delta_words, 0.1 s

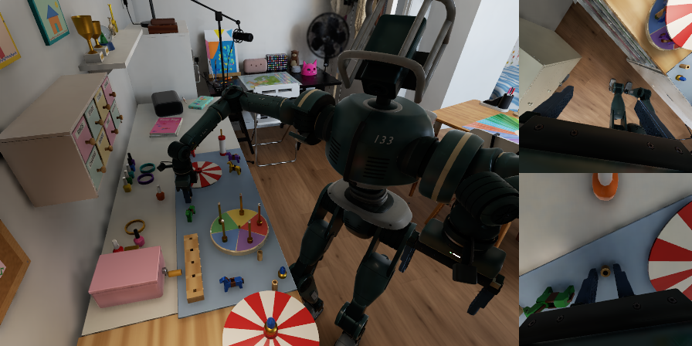R -281 717 855, 0 100 1, -5 -1 100, 29. L 325 476 312, 0 100 0, -70 0 71, 110. Base. Camera 744, 0 58 82, 100 1 0

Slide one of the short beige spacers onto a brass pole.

R down 4 tipaway 0 close 29 B500500500
